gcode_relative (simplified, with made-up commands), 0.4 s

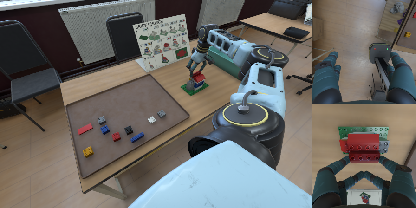R 408 -662 99, 9 -1 -100, 16 99 0, 56, tips 19 -35 130, 19 38 131, -19 5 123, -19 -5 123. L 397 338 315, 0 0 -100, 0 -100 0, 112, tips 19 66 131, 19 -66 131, -19 -66 131, -19 66 131. Head -44 50. Camera 108 -55 556, 46 -45 -77, -70 -72 0

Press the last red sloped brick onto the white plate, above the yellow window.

T1 G91 G1 X-3.6 Y-2.3 Z-3.2 A0.8 B0.1 C0.0 S41.4
